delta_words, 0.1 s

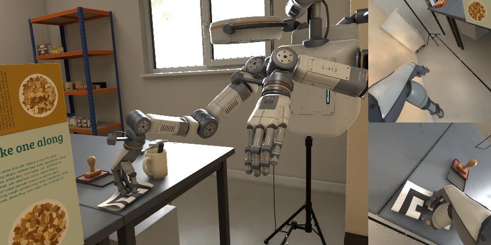R -196 369 935, 21 96 -15, -81 26 53, 25, tips 15 26 124, 21 65 126, 4 66 125, -12 64 121, -28 65 109. L 150 205 641, 0 100 0, 54 0 84, 96, tips 15 12 123, 21 -106 124, 4 -106 125, -13 -107 122, -28 -104 102. Camera 1136, -1 17 98, 100 7 0

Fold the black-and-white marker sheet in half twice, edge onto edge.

R down 7 tipaway 1 tipleft 2 close 1t500500501i501500500m500499500r500499500l500499500 L right 0
